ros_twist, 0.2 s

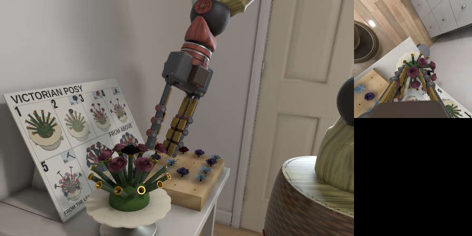R 457 109 200, 25 33 -91, 70 59 40, 35. Base. Camera 368 641 390, 11 -96 -25, -99 -14 7

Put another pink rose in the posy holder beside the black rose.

twist: {linear: {x: 0.020, y: 0.007, z: -0.042}, angular: {x: 0.02, y: 0.01, z: -0.04}}
gripper: {position: 0.031}
cmd_vel: {linear: {x: 0.000, y: 0.000}, angular: {z: 0.00}}
